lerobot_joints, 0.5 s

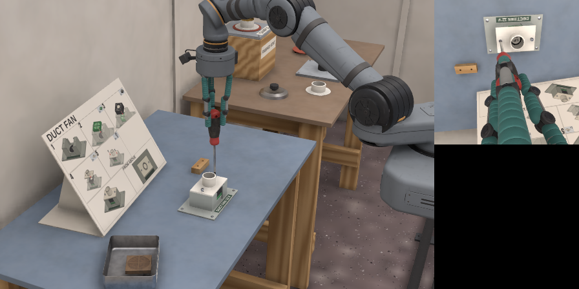R joints -35 55 54 55 -25 84 95, 643 -80 1057, 0 0 -100, -65 76 -1, 31. Torso joints 874. Base. Camera 2 1384 1792, 35 -82 -45, -91 -40 2
{"j1.pos": -35.0, "j2.pos": 55.4, "j3.pos": 53.8, "j4.pos": 54.9, "j5.pos": -24.5, "j6.pos": 84.4, "j7.pos": 94.7, "grip.pos": 24, "t1.pos": 874.5, "forward.pos": 0.0, "left.pos": 0.0, "turn_left.pos": 0.0}

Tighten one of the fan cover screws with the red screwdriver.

{"j1.pos": -38.6, "j2.pos": 60.1, "j3.pos": 58.0, "j4.pos": 46.6, "j5.pos": -26.7, "j6.pos": 89.8, "j7.pos": 146.9, "grip.pos": 0, "t1.pos": 874.4, "forward.pos": 0.0, "left.pos": 0.0, "turn_left.pos": 0.0}
